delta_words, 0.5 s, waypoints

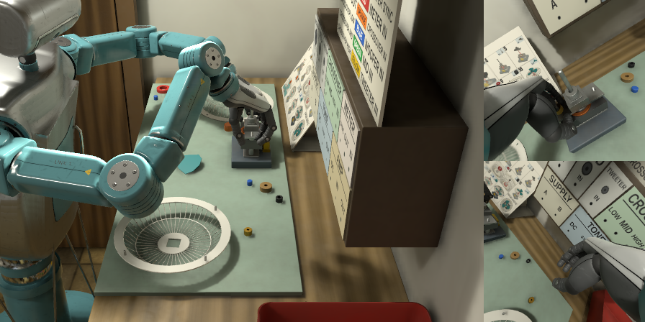R 25 625 1052, 0 100 0, 97 0 23, 24, tips 15 28 124, 24 66 125, 6 66 126. L 22 771 1383, 0 97 -24, -100 0 -2, 13, tips 17 -28 106, 17 -68 108, 6 -43 74. Base. Camera 1671, 0 54 84, 100 -1 0

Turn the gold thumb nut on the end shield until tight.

R left 1 up 1 tipaway 0 open 1t500500500i500500500m500500500 L right 22 away 21 tipaway 0 close 13t500499500i501503500m500500500 B500500500
